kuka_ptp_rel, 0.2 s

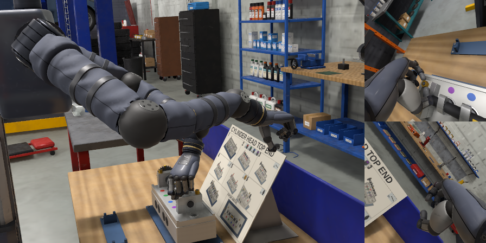R joints 45 51 -55 92 33 -36 27, 666 -278 1093, 38 -3 -92, 87 33 35, 12, tips 17 28 107, 17 66 108, 6 43 74, -9 40 66, -21 39 59. L joints 59 -2 -94 55 104 -65 -89, 414 -115 922, 0 1 -100, 73 69 1, 7, tips 18 -31 106, 19 -63 108, 6 -43 69, -9 -40 61, -22 -40 55. Torso joints 901. Base. Camera 54 -1274 1452, 30 92 -23, 95 -32 -5

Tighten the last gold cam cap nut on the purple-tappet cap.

R: PTP_REL {A1 -0.07, A2 0.27, A3 -0.03, A4 -0.19, A5 0.39, A6 0.50, A7 -0.20}
R: GRIP(11.7)
L: PTP_REL {A1 0.53, A2 6.30, A3 -3.18, A4 11.74, A5 -7.35, A6 15.55, A7 25.50}
L: GRIP(7.8)
L: SET_index({index_x -1.1, index_y 0.2, index_z -0.2})
L: SET_middle({middle_x 0.0, middle_y -0.7, middle_z 1.4})
L: SET_little({little_x 0.3, little_y 1.2, little_z 3.4})
